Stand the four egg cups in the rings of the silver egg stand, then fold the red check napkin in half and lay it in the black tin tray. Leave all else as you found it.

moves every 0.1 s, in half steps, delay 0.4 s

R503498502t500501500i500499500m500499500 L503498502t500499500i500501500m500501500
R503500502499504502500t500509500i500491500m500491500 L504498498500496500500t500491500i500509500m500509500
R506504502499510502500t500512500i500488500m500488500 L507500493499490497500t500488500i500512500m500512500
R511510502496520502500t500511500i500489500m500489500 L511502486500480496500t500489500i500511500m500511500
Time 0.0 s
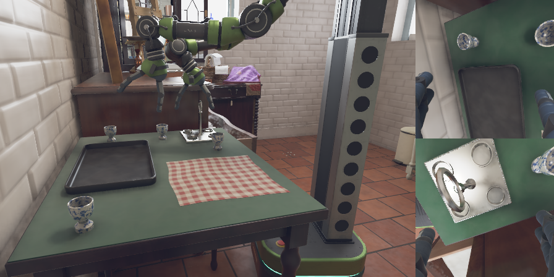C517 R486549532500600500400500500126t500425646i512574647m488574647e543470570 L441536491452588500588548500126t500575645i512426647m488426647e539473491

R515514503494530506500t500510499i500490499m500490499 L517506478502468494500t500489500i500511500m500511500
R518514502493538507500t500511500i500489500m500489500 L521508471500460493500t500489500i500511500m500511500
R522512502492544509500t500511500i500489500m500489500 L523510465501454491500t500489500i500511500m500511500
R526506505492546509500t500512500i500488500m500488500 L524510463502452489500t500489500i500511500m500511500
R531500508492548509500t500511500i500489500m500489500 L525510461504450491500t500489500i500510500m500510500
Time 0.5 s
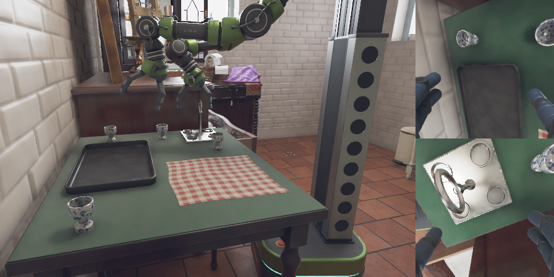C517 R487551532499600499400499506107t500437646i512561647m488561647e545472572 L441536489454589497588546506108t500563646i512438647m488438647e539473490

R535490513492548509500t500501500i500499500m500499500 L525510461504450491500t500491500
R539480518493550507500t500511500i500492500m500492500 L525510461504450491500t500498500i500502500m500502500
R544468524493550507500t500504500i500496500m500496500 L525510461505450492500t500493499i500506499m500506499
R550456530494548506500t500511499i500492499m500492499 L527510462505452492500t500481497i500515498m500515498
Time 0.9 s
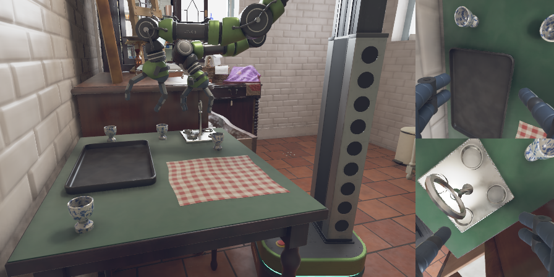C517 R489553532494600496404496527085t500449646i512550647m488550647e552479576 L444538484459590488587543526085t500552646i512449647m488449647e538473489

R556444538494548506500t500523495i500481497m500481497 L527510462507452493500t500493500i500505500m500505500
R561432546497548505500t500499500i500501500m500501500 L528508461507452493500t500505500i500497500m500497500
R565426554495548504500i500504501m500504501 L528508461507450493500i500492501m500492501
R568422558496550502500 L528508461509450494500
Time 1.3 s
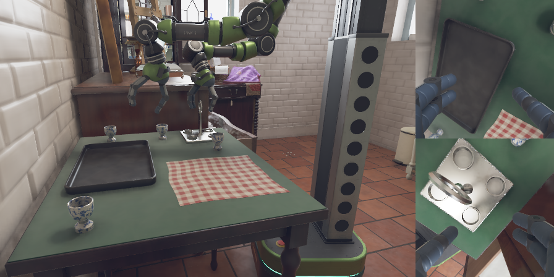C517 R495549534488599495417493555066t500459646i512541647m488541647e568490585 L449540476470593479577537553068t500542646i512458646m488458646e538472485

R566426564496550502500 L526510460509450494500
R565432568496548502500 L526510460510450495500
R563444576495548504500 L526510460510450495500
R562456585495548504500 L528508461509450497500
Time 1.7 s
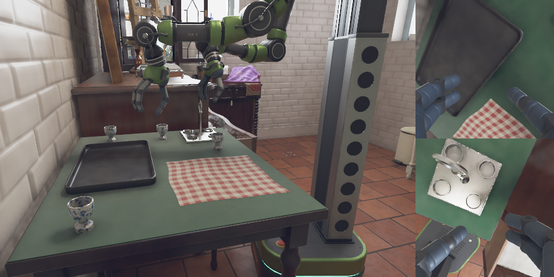C517 R505539542484599496435492576060t500462645i512538647m488538647e583495593 L453542470480595476561531573066t500542645i512458647m488458647e539473482

R560470596495548504500 L528510461509452497500
R558480602495548504500 L528510461509452497500
R558486606495548504500 L528510461511452498500
R555490607497548505500 L527510458510450499500
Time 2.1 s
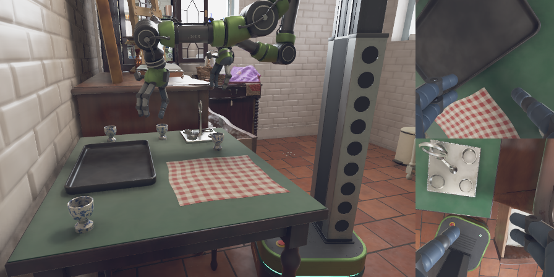C517 R515528553481598498458494591065t500458646i512540647m488540647e598498600 L457544463490597477538525589069t500544645i512457647m488457647e540473477

R555490607497548505500 L527510458512450500500
R554492608497548505500 L527510458511450502500
R555492607497548505500 L527510458511450502500
R553494603498546506500 L529512459511452502500
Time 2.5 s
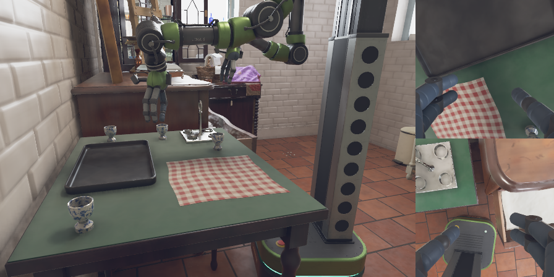C517 R524525569479598500484497599065t500458646i512540647m488540647e615497604 L461546457498598481513519597069t500544645i512457647m488457647e543475473

R547494590498540506500 L527510458511452502500
R537496571500532504500 L529512459509450504500
R525496547501520503500 L529512459509450504500
R514498526 L527512458508450505500
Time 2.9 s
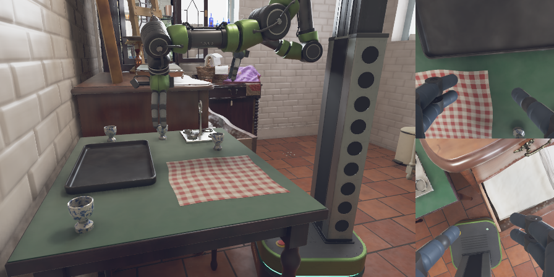C517 R532523587477597503511499599065t500458646i512540647m488540647e632493600 L465548450502599487485513598069t500544645i512457647m488457647e548477470

R507500512502504501500 L529512459508452505500
L527510462508454505500
L526508467507460504500
L519506474506468506500
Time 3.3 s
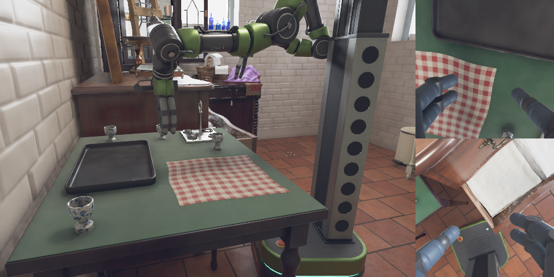C517 R538523597475597507528501596065t500458646i512540647m488540647e639490593 L470550443503600494459507591069t500544645i512457647m488457647e554481467

L514504483502478504500
hold
hold
L503498499500498500500
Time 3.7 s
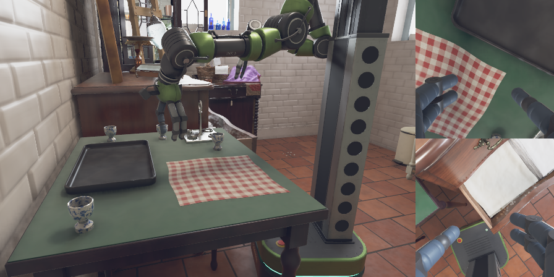C517 R538523598475597508529500596065t500458646i512540647m488540647e639490593 L474552437501600499437502578069t500544645i512457647m488457647e559484466

L503498502
hold
hold
L502498501
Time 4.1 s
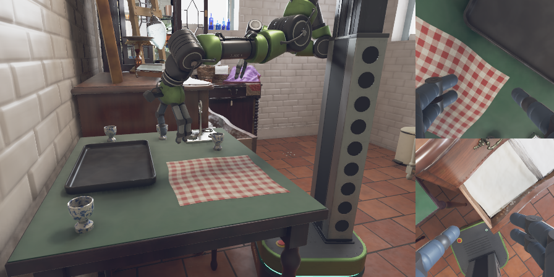C517 R538523598475597508529500596065t500458646i512540647m488540647e639490593 L475553435500600500432500573069t500544645i512457647m488457647e560484466

R503498502 L503498502
L503496502
hold
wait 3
B504506500
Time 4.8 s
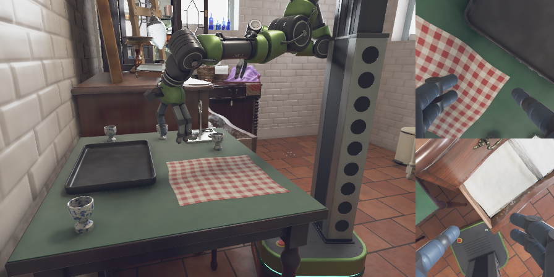C517 R538523598475597508529500596065t500458646i512540647m488540647e639490593 L475553435500600500431500573069t500544645i512457647m488457647e561485466

B510515501
R500500500 B516526502
B522535503
B527543503
B531549504
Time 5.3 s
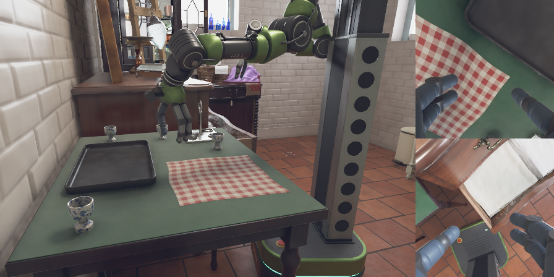C517 R538523598475597507529500596065t500458646i512540647m488540647e637490591 L475552435500600499431500573069t500544645i512457647m488457647e559485464

B534553504
B536556504
B536556504
B535555505
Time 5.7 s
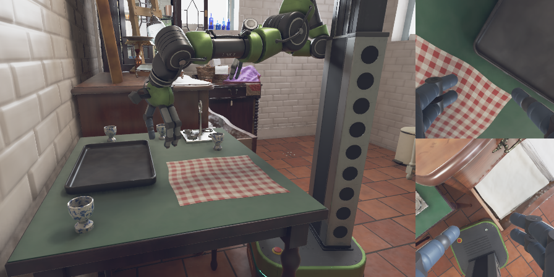C517 R528523581475597507528500596065t500458646i512540647m488540647e626490574 L465552417500600500431500572069t500544645i512457647m488457647e549485446

B533552505
B530547504
B526540503
B520532502
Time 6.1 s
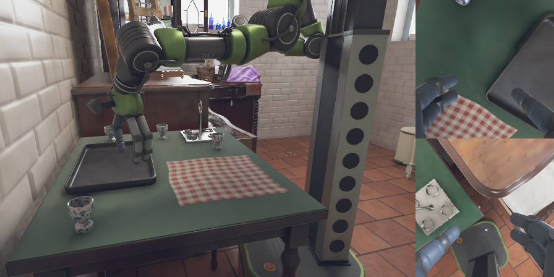C517 R514523559475597507527500596065t500458646i512540647m488540647e614490556 L453553395500600500430500572069t500544645i512457647m488457647e539485427

B514523501
B508513501
hold
hold
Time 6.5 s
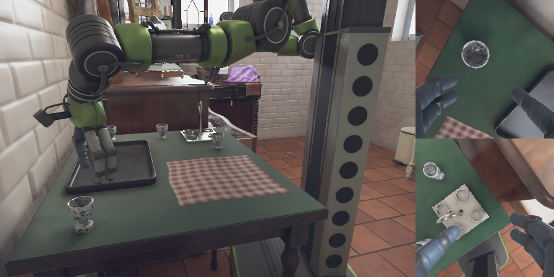C517 R501523537475597507526499597065t500458646i512540647m488540647e602490535 L442553372500600500429500571069t500544645i512457647m488457647e527485406

hold
hold
hold
hold
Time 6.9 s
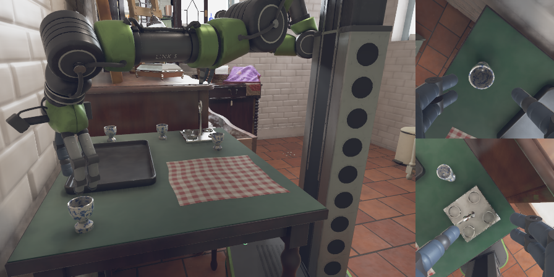C517 R497523530475597507526500597065t500458646i512540647m488540647e598490528 L439553365500600500429500570069t500544645i512457647m488457647e524485400

hold
hold
hold
L503512499t500496500i500503500m500503500
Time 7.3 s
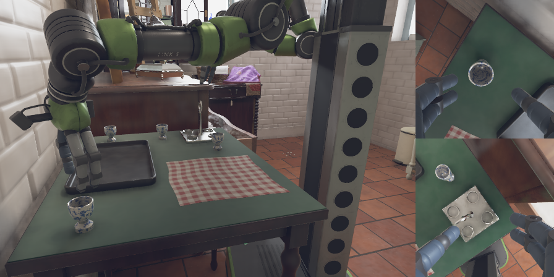C517 R497523531475597507526500597065t500458646i512540647m488540647e598490529 L439552366500600500429500570069t500544645i512457647m488457647e524485400

L502530494t500495500i500505500m500505500
L501550491t500495500
L500560493t500495500i500505500m500505500
L502558497t500495500i500505500m500505500
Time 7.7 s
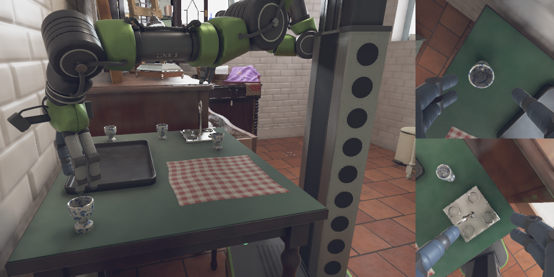C517 R497523531475597507526500597065t500458646i512540647m488540647e598490529 L439553365500600500429500570069t500544645i512457647m488457647e524485399

L501548498t500495500i500505500m500505500
L504532501t500495500i500505500m500505500
L502514501t500495500i500505500m500505500
Lt500495500i500505500m500505500
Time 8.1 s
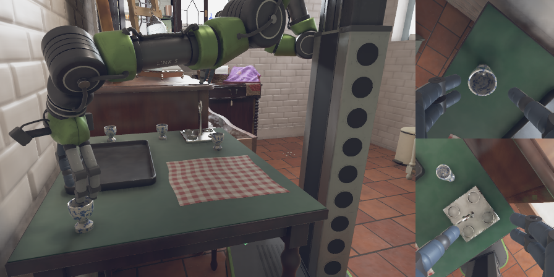C517 R497523531475597507526500597065t500458646i512540647m488540647e598490529 L439561364500600500429500570058t500538645i512462647m488462647e521483397

Lt500495500i500505500m500505500
Lt500495500i500505500m500505500
Lt500496500i500505500m500505500
Lt500496500i500505500m500502500
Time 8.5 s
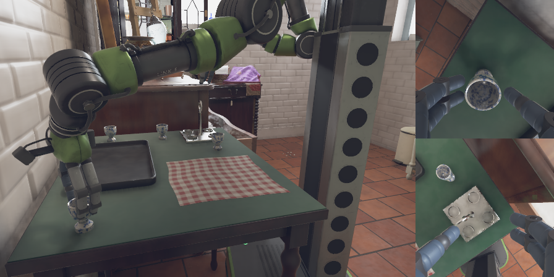C517 R497523531475597507526500597065t500458646i512540647m488540647e598490529 L439566364500600500429500570047t500532645i512468647m488468647e520482396

L502496501t500501500i500502500m500500499
L503480502t500495499i500504499m500504499
L503460507t500490497i500507498m500509498
L509436528m500508498
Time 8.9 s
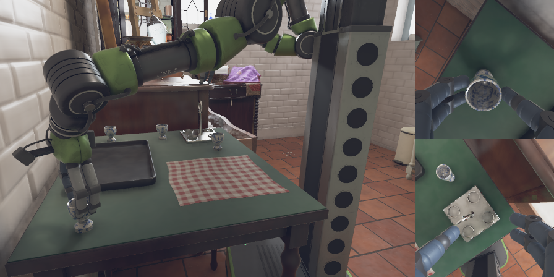C517 R497523531475597507526500597065t500458646i512540647m488540647e598490529 L439566364500600500429500570038t500528645i512473647m488472647e520482396

L519424557500504500500i500507498m500508498
L532432590500506500500
L541450616500508500500t500490498i500508498m500509498
L546468634501510498500t500489497i500509498m500510498
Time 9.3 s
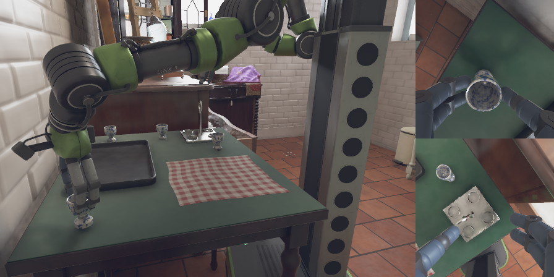C517 R497523531475597507526500597065t500458646i512540647m488540647e598490529 L439561365500600500429500570036t500526645i512474647m488473646e522483398

L548480641501510498500t500488497i500510498m500511498
L548484641501510498500i500510497
L549488641500510500500
L548490641500510500500
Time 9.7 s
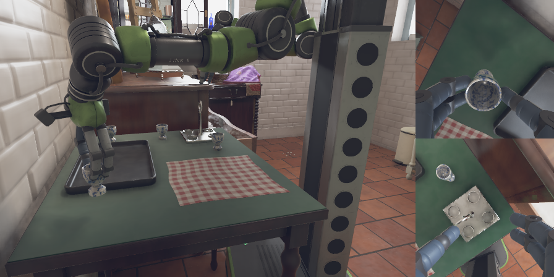C517 R497523531475597507526500597065t500458646i512540647m488540647e598490529 L444553378499600499431500573035t500526645i512474647m488473646e530489406

L548492641500510500500
L548494641502510501500
L548494641503510499500
L548494641503510499500
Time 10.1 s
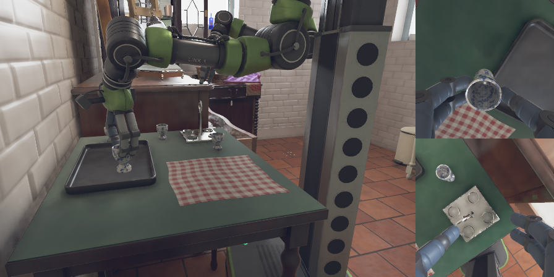C517 R497523531475597507526500597065t500458646i512540647m488540647e598490529 L452550404500600499436501577035t500526645i512475646m488473647e545496419

L548494641501510498500
L548496641502510501500t500490497i500508498m500509498
L548496641502510501500t500492498i500506498m500507498
L547494640502510501500t500491498i500507498m500508498
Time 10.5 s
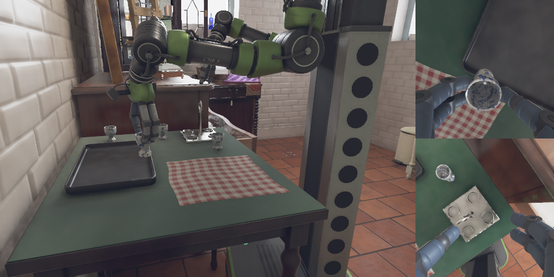C517 R497523531475597507526500597065t500458646i512540647m488540647e597490529 L459549427500600499440501580035t500526645i512475646m488473647e555497424

L548494638500510500500t500489497i500508498m500509498
L548496641501510498500t500488497i500509498m500510498
L548498641503510499500m500511497
L548500641503510499500i500510497
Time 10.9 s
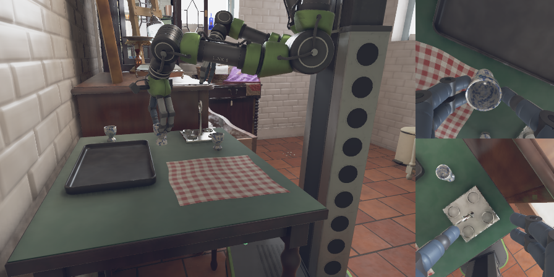C517 R497523531475597507526500597065t500458646i512540647m488540647e597490529 L466549447500600499444501583035t500526645i512474646m488473647e561498426

L550502639502510501500
L548502641502510501500
L547502640502510501500
L544512633503510499500
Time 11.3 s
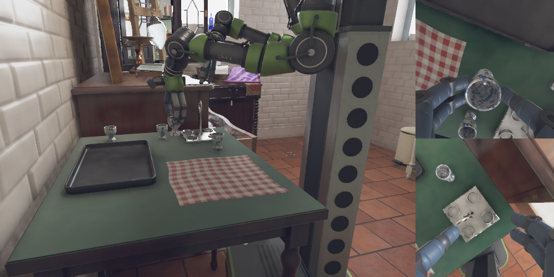C517 R497523531475597507526500597065t500458646i512540647m488540647e597490529 L473548470500600499449501586035t500526645i512474646m488473647e563498426

L540528618501508498500
L530542584
L519548547
L509536518502502501500
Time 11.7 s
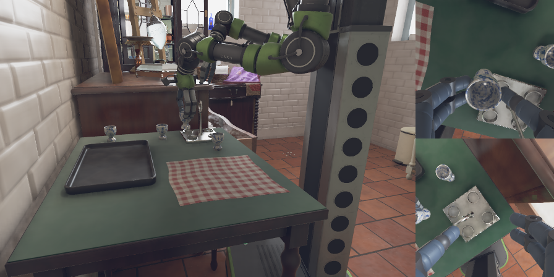C517 R497523531475597507526500597065t500458646i512540647m488540647e597490529 L482549495500600499455501589035t500526645i512474646m488473647e559498429

hold
L503506499
hold
hold
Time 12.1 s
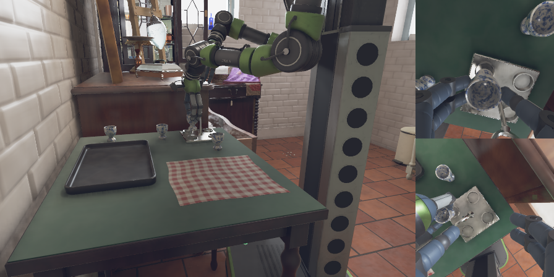C517 R497523531475597507526500597065t500458646i512540647m488540647e597490529 L485555506500600499457501590035t500526645i512475646m488473647e557497432

hold
hold
hold
L501500496
hold
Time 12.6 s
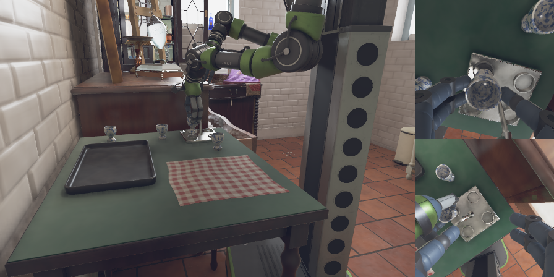C517 R497523531475597507526500597065t500458646i512540647m488540647e597490529 L485557506500600499457500590035t500526645i512475646m488473647e557497432

hold
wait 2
L499504497
L499510494
L499518494
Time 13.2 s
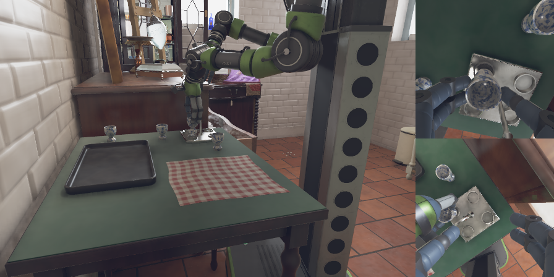C517 R497523531475597507526500597065t500458646i512540647m488540647e597490529 L485557505500600500457500590035t500526645i512475646m488473647e557497432

L499524497
L501528498
L500526500
L503518499
hold
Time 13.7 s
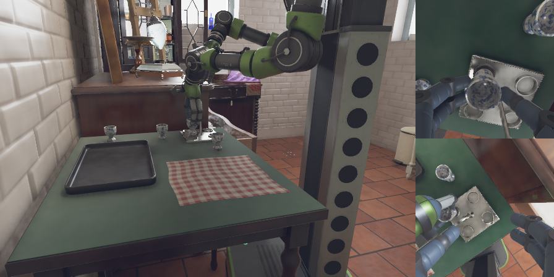C517 R497523531475597507526500597065t500458646i512540647m488540647e597490529 L485560505500600499457501590035t500526645i512474646m488473647e557497432

hold
hold
R484494501501502498500 Lt500494498i500505499m500505499
R463492504502504494500 L501500498t500499500i500500501m500500501
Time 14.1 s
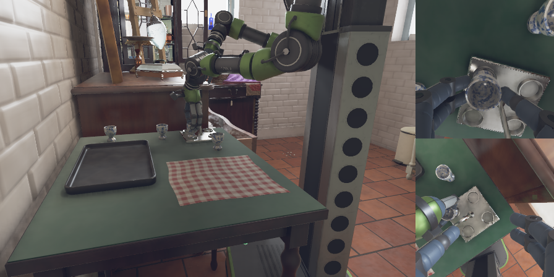C517 R497523531475597507526500597065t500458646i512540647m488540647e597490529 L485563505500600499457500590035t500526645i512475646m488473646e557497432

R430494503502508490500 Lt500501500i500498500m500498500
R402504498502508487500 Lt500503500i500497500m500497500
R386524482499506484500 L500498500t500504500i500496500m500496500
R385544466495502482500 L500492500t500508500i500492500m500492500
R394564449493500483500 L500484500t500513500i500488500m500488500
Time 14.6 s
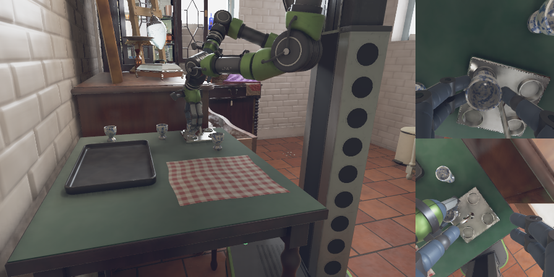C517 R494522532477597508527499596065t500458646i512540647m488540647e591493531 L485563505500600500457500590037t500527645i512474647m488472647e557497432

R403574440493498483500 L503474499m500490500
R414584435491496484500 L504464498i500493500
R420590433490494486500 L503454495
R432596436492494487500 L508442481499502502500
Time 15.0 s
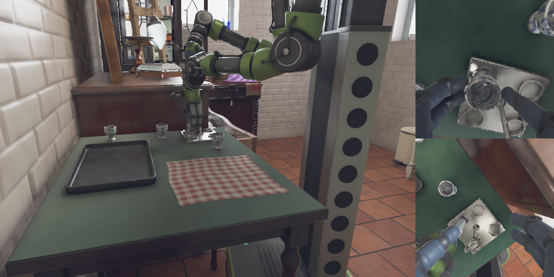C517 R476527529486599507530497595065t500458646i512540647m488540647e569498535 L485563505500600499457500590048t500533645i512468647m488467647e557497432

R445598442492494490500 L516432463499504504500
R462586459 L536438437496508509500
R480570476497498498500 L556454415495514514500
R495542489 L580478409494518515500
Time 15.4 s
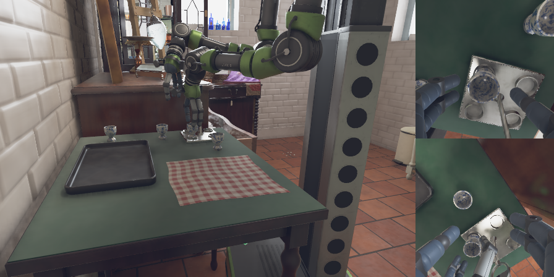C517 R463539520495600503528498596065t500458646i512540647m488540647e556498536 L485558505500600500457500590065t500542645i512460647m488459647e557497432

R501520496 L594498414493520517500
L596520428494520515500
L588538439494518515500
L562546460
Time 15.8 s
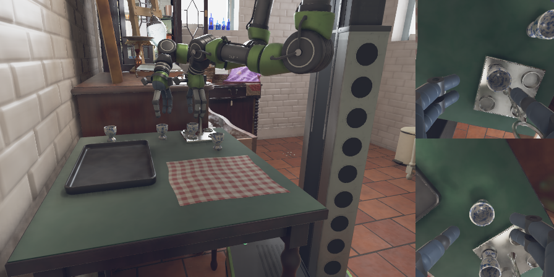C517 R455554512500600500525500597065t500458646i512540647m488540647e546497535 L490548495494600498462500592066t500542645i512460647m488459647e569498422

L536546476498508506500
L516532491
L508518496
hold
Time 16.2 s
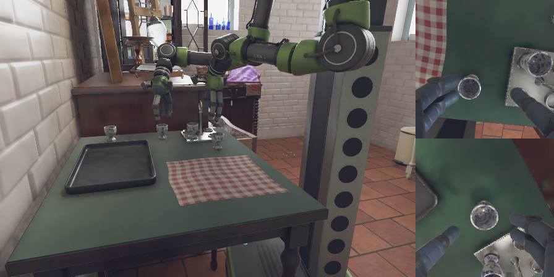C517 R455556512500600500525500597065t500458646i512540647m488540647e546497535 L505551483485599496472500596066t500542645i512460647m488459647e582495408

hold
hold
L502500501
hold
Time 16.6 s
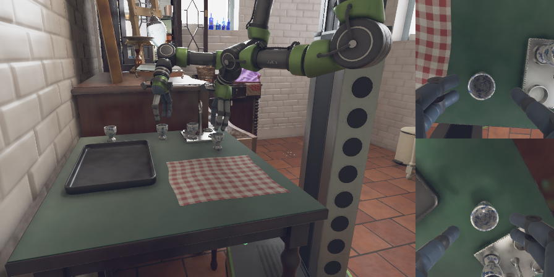C517 R455556512500600500525500597065t500458646i512540647m488540647e546497535 L508556481483599496474500597066t500542645i512460647m488459647e584494407

hold
R501500498
hold
R501498498
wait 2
R499512497t500505500i500495500m500495500
R499524497
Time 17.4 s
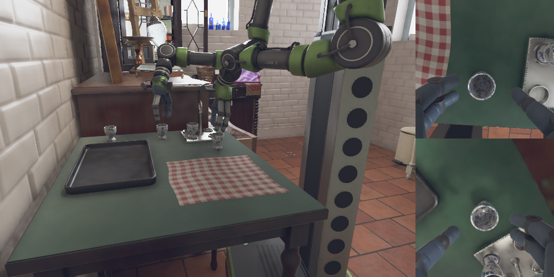C517 R455556512500600500525500597065t500458646i512540647m488540647e546497535 L508557481483599496474500597066t500542645i512460647m488459647e584494407

R499538497501500498500
R498544499t500505500i500495500m500495500
R500544500t500505500i500495500m500495500
R502540501t500505500i500494500m500494500
R502528501t500505500i500494500m500494500
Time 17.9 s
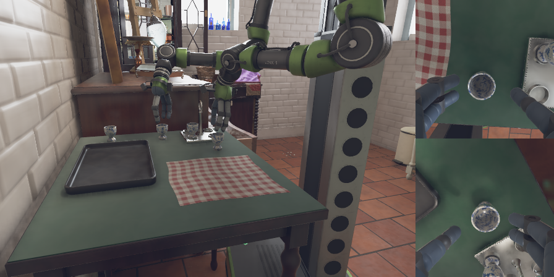C517 R455558511500600500525500597058t500462646i512537647m488537647e545497535 L508557481483599496474500597066t500542645i512460647m488459647e584494407

Rt500506500i500494500m500494500
Rt500506500i500494500m500494500
Rt500506500i500494500m500494500
Rt500501500i500499500m500494500
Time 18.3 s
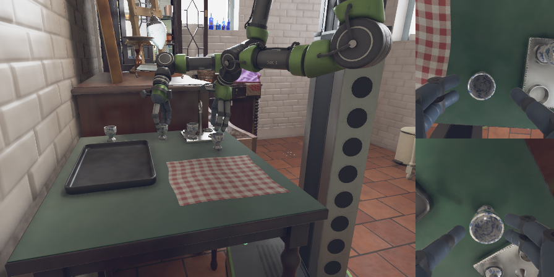C517 R455565511501600500525500597047t500467646i512532647m488532647e544496535 L508557481483599496474500597066t500542645i512460647m488459647e584494407

R501496498t500505498i500496498m500496498
R501482498t500511496i500492497m500493497
R504464501t500515495i500489497m500490497
R524440512m500490497
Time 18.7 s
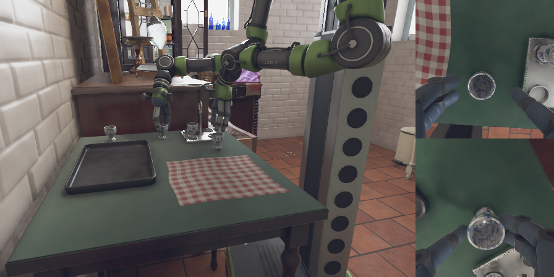C517 R455567511500600500525500597038t500472646i512527647m488527647e544496535 L508556481483599496474500597066t500542645i512460647m488459647e584494407

R546426525m500489497
R576430541i500489497
R597444553t500512497
R607472560
